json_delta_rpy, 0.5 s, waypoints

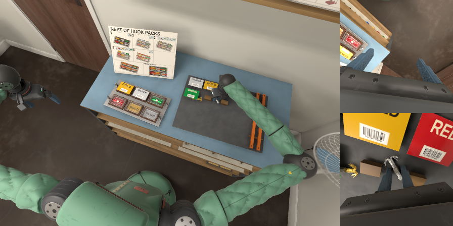R 759 -386 21, 0 0 -100, 38 -93 0, 24. L 445 470 291, 0 0 -100, -34 94 0, 110. Base. Camera 214 -148 1000, 37 5 -93, 17 -99 2

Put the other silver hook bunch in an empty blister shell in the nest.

{"right": {"position": {"x": 0.3, "y": 0.5, "z": 7.3}, "rotation": {"roll": 0.0, "pitch": 0.0, "yaw": -0.2}, "grip": 0.08}, "left": {"position": {"x": 0.1, "y": 0.1, "z": -0.1}}}
